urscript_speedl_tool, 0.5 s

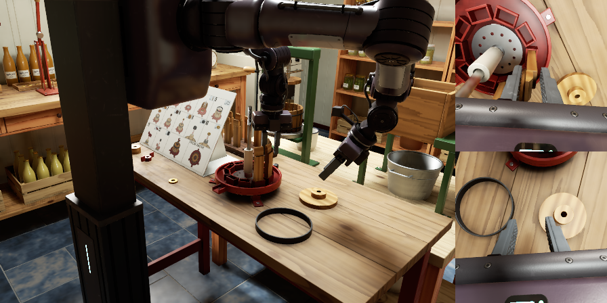R 268 433 929, -49 83 26, 48 0 88, 39. L 134 439 1095, 0 100 1, 99 0 11, 25. Base. Camera 564, 0 38 93, 100 -1 0

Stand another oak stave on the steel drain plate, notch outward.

speedl(in_tool([0.000, -0.001, 0.000, 0.00, 0.00, 0.00]), a=5) # right
rq_move(163) # right
speedl(in_tool([0.078, 0.014, -0.107, 0.00, -0.01, -0.22]), a=5) # left
rq_move(175) # left
set_base([0.000, 0.000, 0.000])
